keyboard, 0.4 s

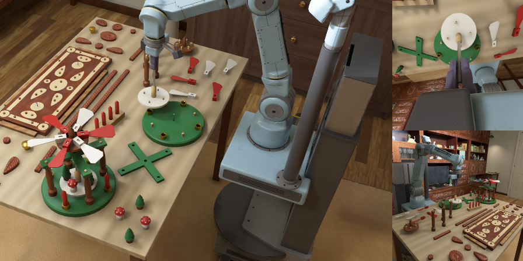R -69 942 1287, -1 100 0, 35 0 94, 7. Base. Camera 1163, 5 69 72, 100 -8 0

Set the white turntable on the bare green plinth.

> d63 f4 s46 x6
